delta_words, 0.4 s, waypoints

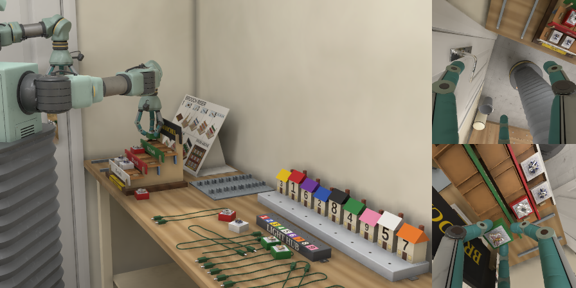R -259 495 2176, -3 100 -1, -83 -2 55, 40, tips 0 -31 146, 18 10 144, -28 16 147. L -603 326 2217, 0 100 0, 97 0 -24, 142, tips 0 82 147, 71 -41 147, -71 -41 147. Base. Camera 666, 0 24 97, 100 -1 0

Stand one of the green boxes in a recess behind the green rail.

R down 2 near 2 close 15t500507498i500501500m508491497 L right 0 B500500500
